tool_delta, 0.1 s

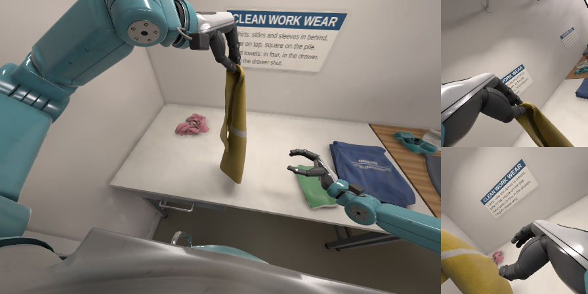R 262 440 305, -90 15 40, 40 0 92, 56, tips 15 11 124, 21 82 125, 4 82 125. L 33 144 391, 43 86 28, -48 48 -73, 0, tips 19 -35 125, 22 -50 126, 5 -46 125. Base. Head 10 50. Camera 1533, 0 77 64, 100 0 0

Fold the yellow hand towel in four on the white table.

R505499502498499501501t500500500i500500500m500500500 L494499501503496489500t502462481i496527486m500511493
